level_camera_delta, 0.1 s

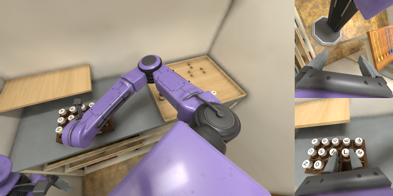R -280 504 258, -34 66 67, 90 0 44, 37. L -275 476 -75, 35 86 -37, -18 -32 -93, 94. Base. Head -44 55. Camera 641, 0 82 57, 100 0 0

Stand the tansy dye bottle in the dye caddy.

R552493543488519495509 L500500500500500500500 B500500500
